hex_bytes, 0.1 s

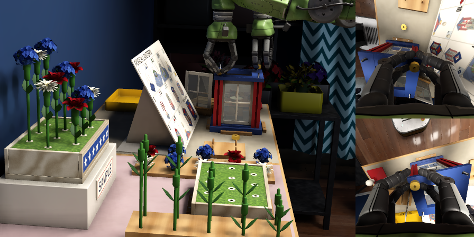R 292 333 1939, 7 100 -2, -30 0 -95, 14, tips 18 -15 147, 18 15 146, -18 18 147, -18 -18 148. L 143 334 1817, 0 100 -7, -100 0 -2, 0, tips 18 9 143, 18 -6 142, -18 -17 146, -18 17 146. Base. Camera 537, 1 26 96, 100 -3 0

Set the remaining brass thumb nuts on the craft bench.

7F67CE7F38307FF559E378008008008008008008007F27FE8008117F38007D280882A7FF532FFF800800800800800800800800800800800800800800800
